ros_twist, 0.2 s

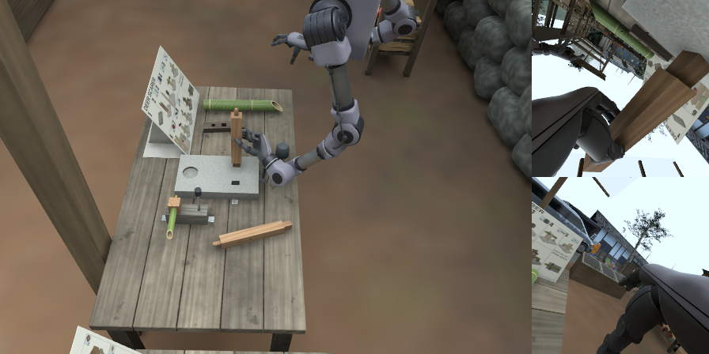R 278 -300 226, 56 -10 -82, 81 -14 57, 96, tips 15 -12 123, 26 105 124, 5 106 125, -11 40 66, -27 38 60. L 295 253 190, 91 20 37, -20 98 -5, 24, tips 2 -25 123, 22 -64 126, 5 -65 126, -12 -44 55, -28 -40 51. Base. Camera -110 1323 1327, 16 -62 -76, -95 -31 5

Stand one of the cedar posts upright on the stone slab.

right_twist: {linear: {x: 0.000, y: 0.000, z: 0.000}, angular: {x: 0.00, y: 0.00, z: 0.00}}
right_gripper: {position: 0.096}
right_thumb: {thumb_x: 0.000, thumb_y: 0.000, thumb_z: 0.000}
right_index: {index_x: 0.000, index_y: 0.000, index_z: 0.000}
right_middle: {middle_x: 0.000, middle_y: 0.000, middle_z: 0.000}
right_ring: {ring_x: 0.000, ring_y: 0.000, ring_z: 0.000}
right_little: {little_x: 0.000, little_y: 0.000, little_z: 0.000}
left_twist: {linear: {x: -0.003, y: 0.007, z: -0.025}, angular: {x: -0.04, y: 0.10, z: 0.00}}
left_gripper: {position: 0.010}
left_thumb: {thumb_x: 0.000, thumb_y: 0.000, thumb_z: 0.000}
left_index: {index_x: 0.000, index_y: 0.000, index_z: 0.000}
left_middle: {middle_x: 0.000, middle_y: 0.000, middle_z: 0.000}
left_ring: {ring_x: 0.000, ring_y: 0.000, ring_z: 0.000}
left_little: {little_x: 0.000, little_y: 0.000, little_z: 0.000}
cmd_vel: {linear: {x: 0.000, y: 0.000}, angular: {z: 0.00}}
